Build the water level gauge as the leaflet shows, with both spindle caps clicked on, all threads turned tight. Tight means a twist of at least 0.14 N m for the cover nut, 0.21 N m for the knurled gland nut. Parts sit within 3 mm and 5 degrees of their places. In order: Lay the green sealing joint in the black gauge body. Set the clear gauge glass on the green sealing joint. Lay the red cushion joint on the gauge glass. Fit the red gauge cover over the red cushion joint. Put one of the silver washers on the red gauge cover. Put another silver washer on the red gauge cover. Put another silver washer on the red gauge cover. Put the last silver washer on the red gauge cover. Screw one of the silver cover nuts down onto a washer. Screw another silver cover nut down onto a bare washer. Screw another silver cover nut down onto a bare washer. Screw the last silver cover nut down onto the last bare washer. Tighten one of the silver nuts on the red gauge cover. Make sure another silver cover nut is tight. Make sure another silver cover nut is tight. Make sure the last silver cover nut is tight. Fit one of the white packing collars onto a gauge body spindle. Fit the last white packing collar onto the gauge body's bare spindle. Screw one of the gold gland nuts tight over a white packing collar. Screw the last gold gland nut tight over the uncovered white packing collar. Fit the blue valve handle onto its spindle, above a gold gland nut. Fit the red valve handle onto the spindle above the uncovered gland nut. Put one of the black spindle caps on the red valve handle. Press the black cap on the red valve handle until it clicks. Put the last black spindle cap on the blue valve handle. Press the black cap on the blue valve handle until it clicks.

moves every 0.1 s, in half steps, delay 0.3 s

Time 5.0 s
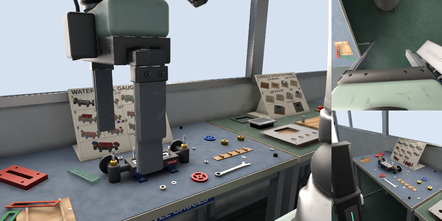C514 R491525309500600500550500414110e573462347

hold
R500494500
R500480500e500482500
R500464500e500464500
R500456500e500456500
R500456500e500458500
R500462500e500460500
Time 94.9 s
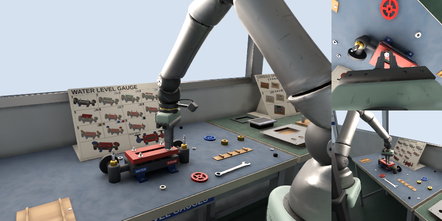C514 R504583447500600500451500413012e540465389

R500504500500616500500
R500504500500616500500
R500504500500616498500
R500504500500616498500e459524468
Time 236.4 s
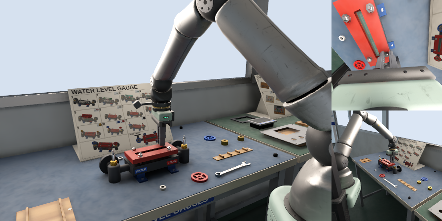C514 R497585459499600500474500597012e530473394

R500526500500508500500
hold
hold
R500526500498518498500
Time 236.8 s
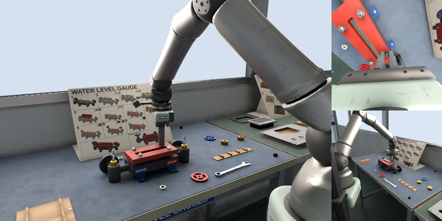C514 R497585459499600500491499600012e529474393

R500526500498534498500
R500526500500540498500
R500526500500540500500
R500526500500540500500
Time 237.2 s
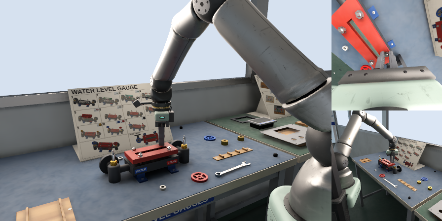C514 R497585459499600500496500600012e528474393

R500526500500540498500
R500526500500540498500
R502526500500538500500
R502526500500532500500
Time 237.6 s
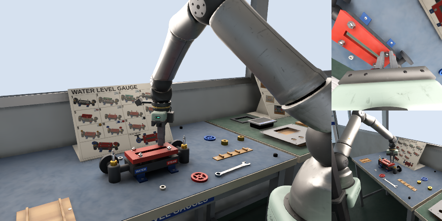C514 R497585459499600500524500597013e526475391

R502526500500526498500e488512505
R502526500500516498500
hold
hold
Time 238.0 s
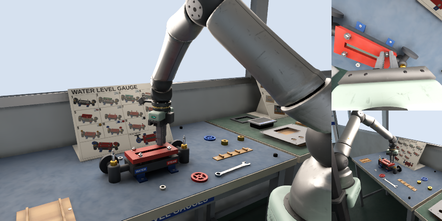C514 R497585459499600500548500588014e524476389

R500512500
R500500500
R502496500500500498500
R502496500500500498510
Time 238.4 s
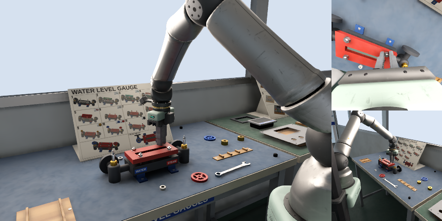C514 R497585459499600500554500584014e524476389

R502496500500500500507
R500496498500498500500
R500482498500488500500
R500466498500472500500
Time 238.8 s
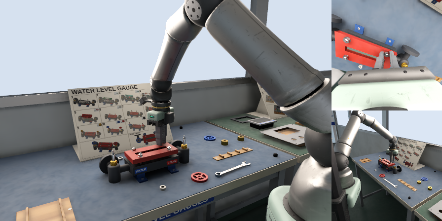C514 R497584459500600500554500584024e524476389

R504466496500448500500
R503474494500426500500
R505482493500418500500
R505488493500416500500
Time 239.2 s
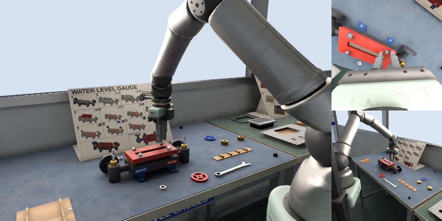C514 R497580459500600500545500589021e527473388

R503492494500416500500
R503492494500416500500
R505494493500416500500
R505496493500416500500
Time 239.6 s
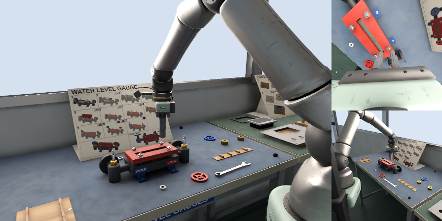C514 R498576458500600500486500599021e533469389

R505498491500416500500
R503500492500416500500
R503500492500416500500
R503500494500416500500
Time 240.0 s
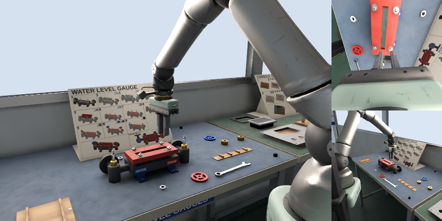C514 R499574456500600500429500570021e539466391

R503500494500422500500
R503500494500430500500
R504500496500446500500
R504500498500458500500
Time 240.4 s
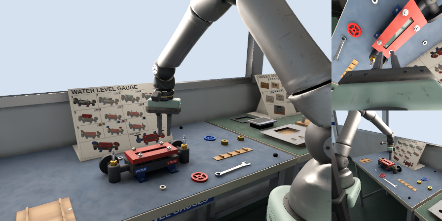C514 R500574454500600500401500513021e544464394

R502502496500448500500
R503502494500432500503
R505502491500422500500
R505502491500416500500
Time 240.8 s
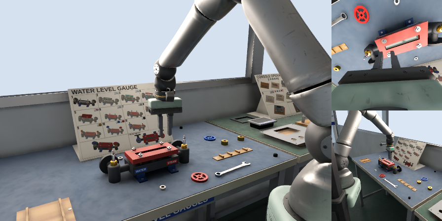C514 R501574453500600500405500470021e547463395

R503502494500416500500
R503504494500416500500
R503504494500416500500
R505506491500416500500
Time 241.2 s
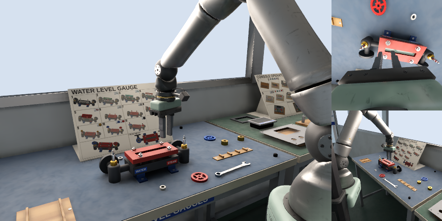C514 R502574452500600500437500422024e550462397

R505508491500416500500
R503508494500416500500
R503510494500416500500
R505512491500416500500
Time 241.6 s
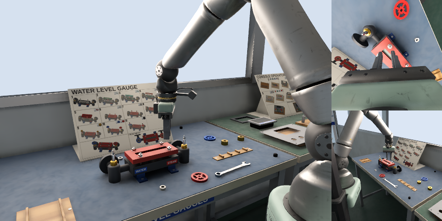C514 R503575450500600500497500400024e554462399

R505518491500416500500e518506520
R503524494500422500500e514510525
R502530496500444500500
R502530498500470500500
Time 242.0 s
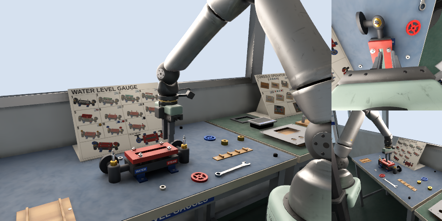C514 R504577448500600500558500419024e557462402

R502520500500488500500
R500506500500498500476
hold
hold
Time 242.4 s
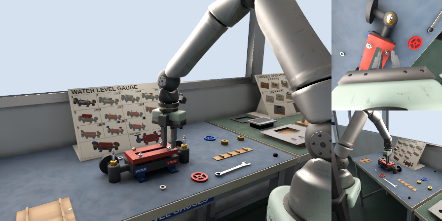C514 R504583447500600500587500451024e558464407

hold
hold
hold
R500500500500526500500
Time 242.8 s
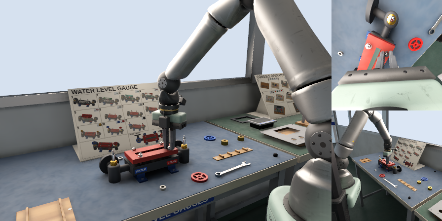C514 R504584447500600500588500452012e558465407

R500500500500554500500
R500500500502574500500
R498500500502584500500
R498500500500578500500
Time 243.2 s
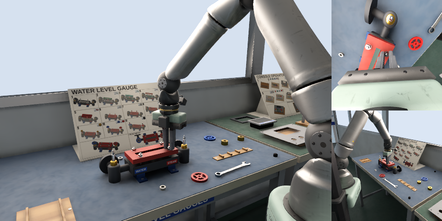C514 R504584447500600500583500445012e557465407

R498500500500568500500
R498500500500556500500
R498500502500544500500
R498500502500538502500
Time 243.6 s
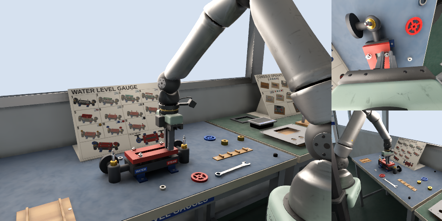C514 R504584447500600500539500408012e554464403

R498500502500536502500
R498500502500538500500
R498500502500538500500
R498500502500536500500
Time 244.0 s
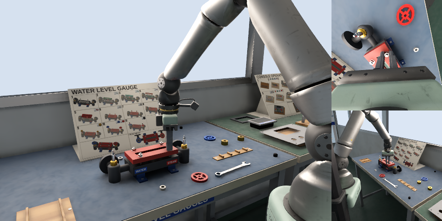C514 R504584447500600500503500400012e552464401

R498500502502536500500
R498500502502536500500
R498500502500536500500
R498500502500538500500
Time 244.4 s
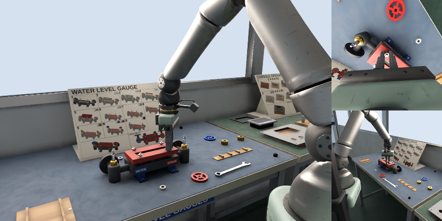C514 R504584447500600500474500404012e550464400

R498500502500538500500
R498500502500536502500
R498500502502536502500
R498500502502538500500
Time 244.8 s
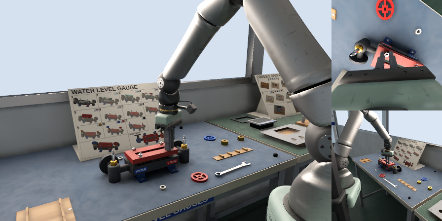C514 R504584447500600500447500415012e548464398

R498500502500538500500
R498500502500532500500
R500500502500526500500
hold
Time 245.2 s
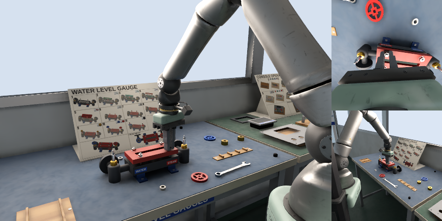C514 R504584447500600500426500433012e546464396

R500500502500506500500
hold
hold
R500500502502518500500
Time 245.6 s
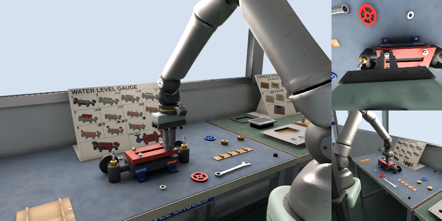C514 R504584447500600500415500447012e545464395

R500500502502536500500
R500500500500542500500
R500500500500542500500
R500500500500540500500
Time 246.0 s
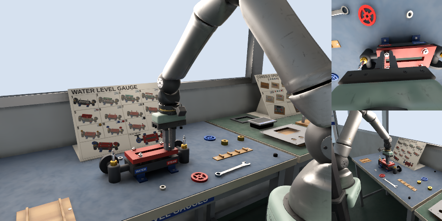C514 R504584447500600500412500452012e545464395

R500500500500540500500
R500500500500534500500
R500500500500526500500
R500500500500514500500
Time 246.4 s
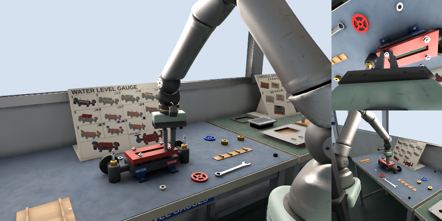C514 R504584447500600500402500481014e543464393

hold
hold
R500500500500500500510
R500500500500500500507
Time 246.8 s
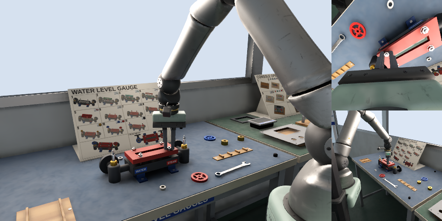C514 R504584447500600500400500500014e542465392

hold
hold
R498488500500502500500
R498466502500504500500
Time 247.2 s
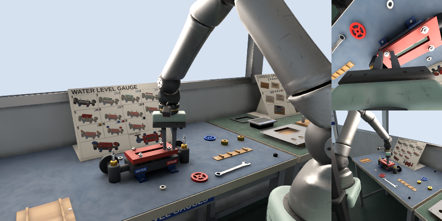C514 R504584447500600500400500500021e542465392

R493458513500516500500
R486466525500534500500
R476490540500548500503
R470518549500560500500
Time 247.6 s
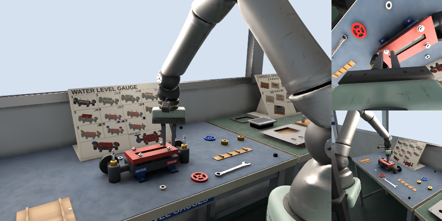C514 R504579448500600500400500504021e543463391

R474536545500554500500
R486538525500532500500
R497528510500514500500
R498512504
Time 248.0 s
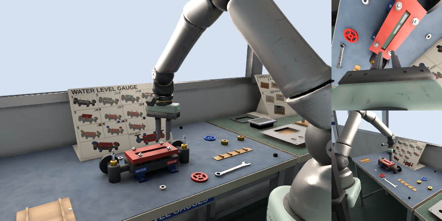C514 R498579457500600500409500541024e538467393

R500502502502500500476
hold
R500500498500500502500
hold
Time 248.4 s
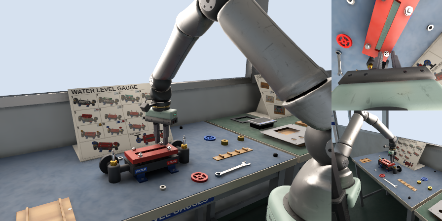C514 R497584460500600500414500550023e533472396

hold
hold
R500500500500518500500
R500500500500534500500
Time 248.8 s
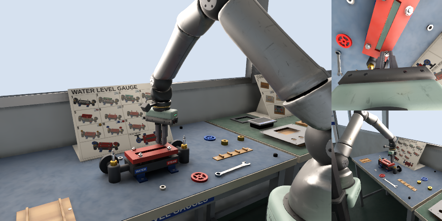C514 R497584459500600500414500550012e533472396

R500500500500540498500
R500500500500542500500
R498500500500542500500
R500500500500542500500
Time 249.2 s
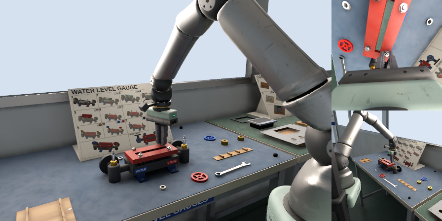C514 R497584459500600500422500563012e532472395

R498500500500540500500
R500500500500540500500
R500500500500534500500
R500500500500526500500
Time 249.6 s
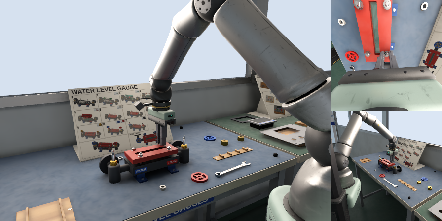C514 R497584459500600500445500584013e530473393

R500500500500514500500
hold
hold
R500500500500500500510
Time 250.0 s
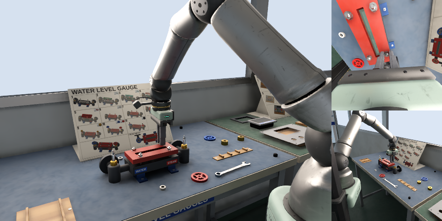C514 R497584459500600500466500594014e528474392

R500500500500500500507
hold
hold
hold
hold
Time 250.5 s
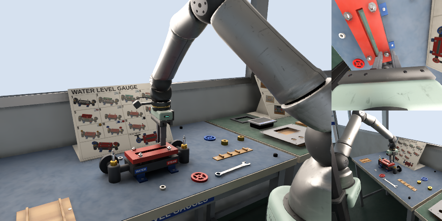C514 R497584459500600500466500594020e528474392

R498478496500496500500
R493458489500488500500
R479456470500466500500
R465466449500442500503
R458482436500426500500
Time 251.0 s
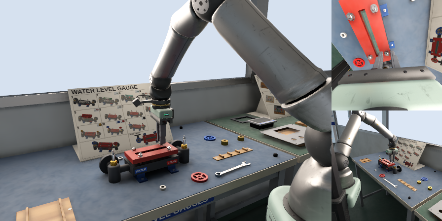C514 R497581459500600500464500593021e529473391

R456498430500418500500
R454512430500418500500
R456518434500424500500
R469524451500444500500
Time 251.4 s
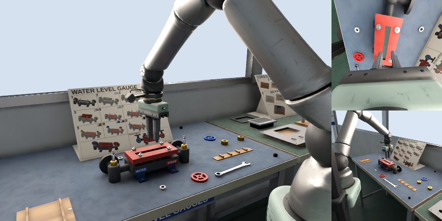C514 R489575447500600500426500567024e533468385

R481530472500466500500
R493530489498484500500
R498526496
R500516500
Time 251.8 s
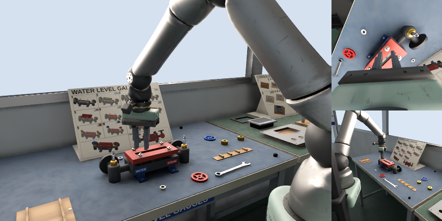C514 R481579434500600500403500523024e533467382

R500506500500502500476
hold
hold
hold
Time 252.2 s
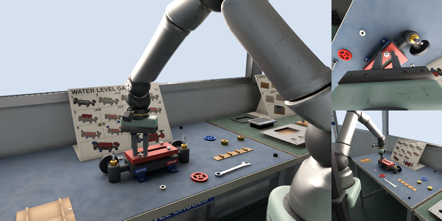C514 R480584433500600500402500519024e530469384

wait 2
R500500500502516500500
R498500500502530500500
R498500500500536500500
R498500500500538500500
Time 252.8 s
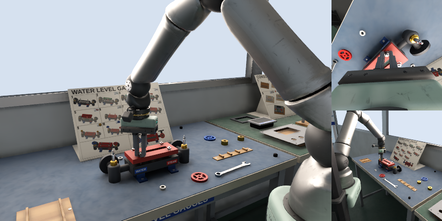C514 R480584433500600500402500521012e530469384

R498500500500540500500
R498500500500538502500
R498500500500532502500
R498500500500526500500
